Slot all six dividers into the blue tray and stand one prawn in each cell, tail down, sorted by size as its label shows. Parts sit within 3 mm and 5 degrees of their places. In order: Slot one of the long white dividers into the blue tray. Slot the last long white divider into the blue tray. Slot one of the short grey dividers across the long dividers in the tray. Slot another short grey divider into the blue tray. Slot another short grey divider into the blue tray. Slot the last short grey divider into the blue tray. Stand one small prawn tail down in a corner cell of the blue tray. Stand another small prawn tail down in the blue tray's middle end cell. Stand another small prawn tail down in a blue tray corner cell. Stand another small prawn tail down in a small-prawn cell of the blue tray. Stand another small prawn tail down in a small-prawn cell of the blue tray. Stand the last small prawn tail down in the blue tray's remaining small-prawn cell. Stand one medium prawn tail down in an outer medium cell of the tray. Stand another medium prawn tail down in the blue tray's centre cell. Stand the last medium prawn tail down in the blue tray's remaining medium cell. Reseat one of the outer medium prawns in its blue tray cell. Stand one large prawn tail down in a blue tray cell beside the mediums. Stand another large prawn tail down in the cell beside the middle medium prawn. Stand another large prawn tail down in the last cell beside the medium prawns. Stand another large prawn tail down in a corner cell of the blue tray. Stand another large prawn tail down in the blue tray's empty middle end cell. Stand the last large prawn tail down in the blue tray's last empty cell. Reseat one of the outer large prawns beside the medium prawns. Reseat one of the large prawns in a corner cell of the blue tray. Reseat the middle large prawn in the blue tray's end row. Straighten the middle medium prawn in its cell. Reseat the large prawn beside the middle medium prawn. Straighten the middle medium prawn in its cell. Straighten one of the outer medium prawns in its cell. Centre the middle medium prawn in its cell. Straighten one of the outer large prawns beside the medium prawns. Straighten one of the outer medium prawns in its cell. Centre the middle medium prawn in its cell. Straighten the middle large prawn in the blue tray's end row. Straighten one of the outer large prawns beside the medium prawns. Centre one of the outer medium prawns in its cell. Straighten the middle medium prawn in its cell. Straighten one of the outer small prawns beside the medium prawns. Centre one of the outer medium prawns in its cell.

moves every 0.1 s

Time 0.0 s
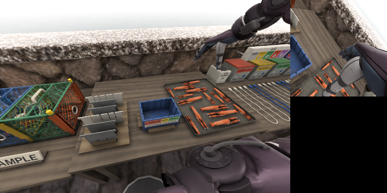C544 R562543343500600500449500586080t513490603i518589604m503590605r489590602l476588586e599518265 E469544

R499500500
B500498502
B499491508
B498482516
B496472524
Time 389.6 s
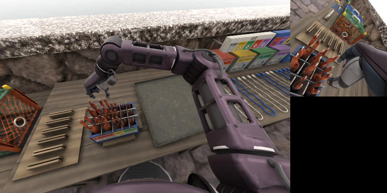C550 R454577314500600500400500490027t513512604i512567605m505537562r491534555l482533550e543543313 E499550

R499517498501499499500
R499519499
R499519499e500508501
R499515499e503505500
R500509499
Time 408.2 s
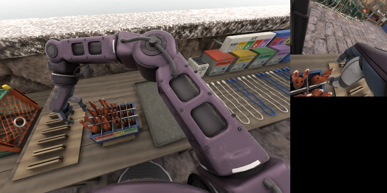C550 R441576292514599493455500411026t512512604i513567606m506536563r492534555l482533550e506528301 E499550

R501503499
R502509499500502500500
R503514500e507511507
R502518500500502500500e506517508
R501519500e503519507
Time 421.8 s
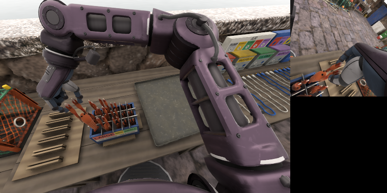C550 R447559290500600500438500421017t513518605i513559605m506537555r492535549l482534544e524522305 E499550

hold
hold
R499506499
R499514500
R499525500499500499500
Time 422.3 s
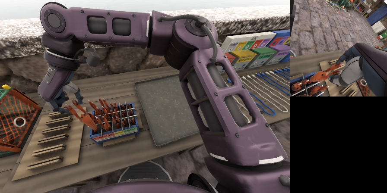C550 R447561290501600500438500421017t513518605i513559605m506537555r492535549l482534544e524523306 E499550

R499534500
R498539500499500498500e497519506
R498540500e496518505
R498537500499500499500e496525506
R499533500499500499500e497528506
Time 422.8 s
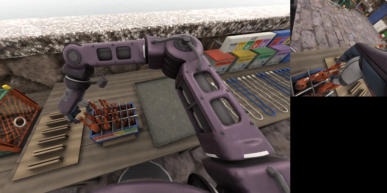C550 R446579291503600498438500421017t513518605i513559605m506537555r492535549l482534544e523534309 E499550

R499524500
R499514499
R500506498
hold
R500501500
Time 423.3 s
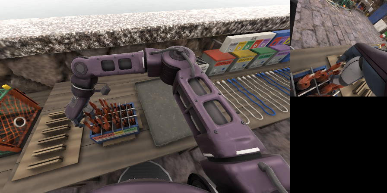C550 R446586291504600497438500421017t513518605i513559605m506537555r492535549l482534544e522539310 E499550

hold
hold
R498501500
R498501501t500506499i501494499l500501500
Rt500502500i500498500l500501500
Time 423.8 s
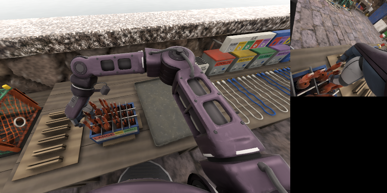C550 R445586291504600497438500421017t513518605i513559605m506537555r492535549l482534544e522539310 E499550

R499501500t500499500i500501500l500499500
Rt500497500i500503500l500499500
Rt500495500i500505500
Rt500494500i500506500m500499503r500499502l500500502
R500499499t500497500i500504500m500500505r500498503l500500503
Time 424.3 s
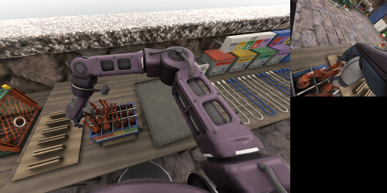C550 R445586291504600497438500421025t513513605i513565606m506537555r492535549l482533545e522540310 E499550

Rm500500506r500499505
R500498499
R500492499m500500503r500500503l501499503
R499483499
R498473500
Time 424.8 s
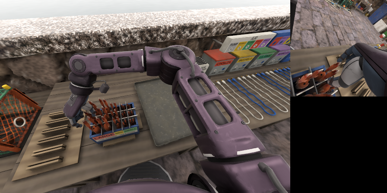C550 R445583291504600497438500421027t513512605i513567606m506537562r492533555l482533549e522538310 E499550

R497467501l500500501e496481495
R495470502
R494477503
R496488502
hold
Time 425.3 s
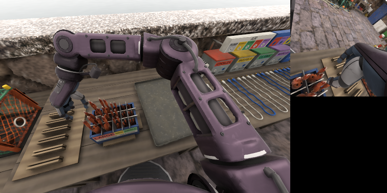C550 R443571293504600497438500421027t513512605i513567606m506537562r492533555l482532550e519532308 E499550

R500499500
hold
hold
R499501500501504500500
R499502501501509500500
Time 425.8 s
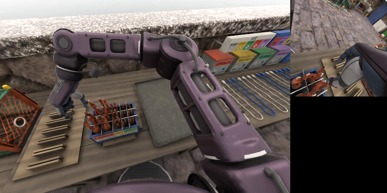C550 R443571293504600498437500422027t513512605i513567606m506537562r492533555l482532550e520532308 E499550

R500503502502518501500
R501504503503525502500e521483500
R502505504504530502500e523480499
R501505504504533502500e520479496
R500505504504534502500
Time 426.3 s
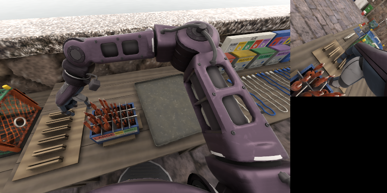C550 R443573295501600502411502455027t513512605i513567606m506537562r492533555l482532550e529525307 E499550

R500505504504534502500
R500504504504532502500
R500504504503529501500e494462477
R500503502502523501500e493476484
R499503501501516501500e495489491
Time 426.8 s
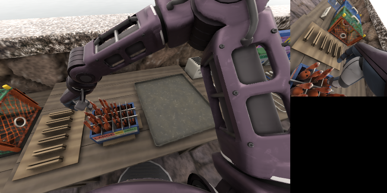C550 R444576298501600507400501505027t513512605i513567606m506537562r492533555l482532550e529508298 E499550

R500502501501508501500
hold
hold
hold
R499505499e498505504
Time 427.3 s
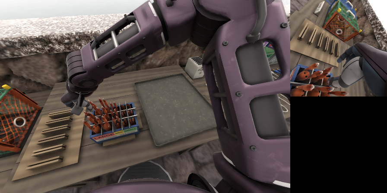C550 R444576298501600508401500512027t513512605i513567606m506537562r492533555l482532550e528506297 E499550

R499511499500501499500e497509507
R499517499e497514510
R499519500e498518511
R499519500e499518511
R500516499e499515509
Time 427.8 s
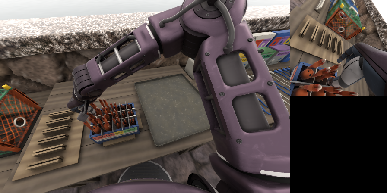C550 R444584298502600508401501512027t513512605i513567606m506537562r492533555l482532550e527513301 E499550

R500509499
hold
hold
Rt500505500i500495500
hold
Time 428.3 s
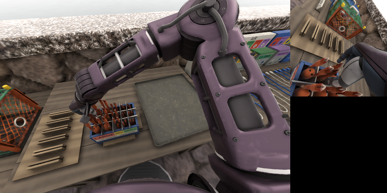C550 R444586298502600508401501512023t513514605i513564606m506537562r492533555l482532550e527515303 E499550

Rt500505500i500494500
Rt500505500i500494500
Rt500505500i500494500
Rt500502499i500497499
Rt500506498i501493498m500500499r499501499l500500499
Rt500508498i501492498m500500497r500500498l500500498
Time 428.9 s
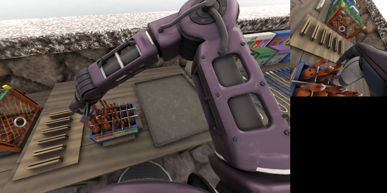C550 R444586298502600508401501512018t513517604i512559605m506537562r492533555l482533550e527515303 E499550

Rr500500497
Rm500500497l501500498
Rt501508499m500500497r500500498l501500498
Rr500500498
Rm500500497r500500498l500500498
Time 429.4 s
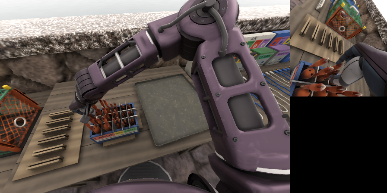C550 R444586298502600508401501512017t513518604i512559605m506537556r492533551l483533546e527515303 E499550

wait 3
Rm500500499r500501499l500501499
R499499500
hold
hold
Rr499501499l500501499
hold
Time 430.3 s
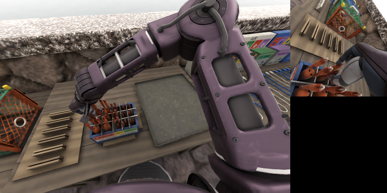C550 R444586298502600508401501512017t513518604i512559605m506537554r492535548l482534544e527515303 E499550

R500498500499500501500
R501495503497500501500e508507505
R502489506495500501500e512513508
R502482507494500500500e514513508
R502473506495500500500e512504504
